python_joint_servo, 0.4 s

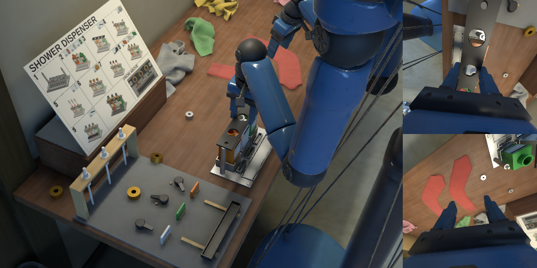R joints 16 -15 140 0 -111 0, 343 -291 1053, 22 -7 -97, 27 96 0, 64. L joints -41 -2 119 0 -114 -48, 331 -3 1002, 3 -3 -100, 100 1 3, 45. Torso joints 816. Base. Camera -10 925 1910, 32 -63 -71, -89 -46 1
right.servo_j([0.277, -0.268, 2.445, -0.003, -1.944, -0.001])
right.gripper.move(0.064)
left.servo_j([-0.718, -0.039, 2.075, 0.000, -1.992, -0.842])
left.gripper.move(0.045)
torso.move(0.816)
base.move(0.000, 0.000, 0.000)

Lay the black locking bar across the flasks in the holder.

right.servo_j([0.276, -0.271, 2.448, -0.003, -1.943, 0.001])
left.servo_j([-0.755, 0.097, 1.838, 0.007, -1.940, -0.802])
left.gripper.move(0.035)
